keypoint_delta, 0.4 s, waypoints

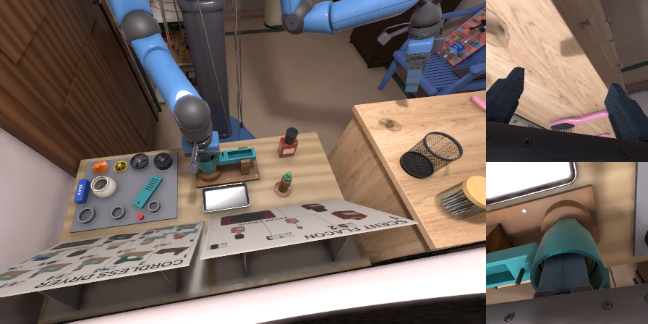R -108 575 347, -1 100 7, -100 0 -10, 3. L 512 416 542, 37 90 -20, 53 -3 85, 94. Base. Camera 1461, 1 86 51, 100 -1 0

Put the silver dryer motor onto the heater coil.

R490450500535500503465500497 L500500500
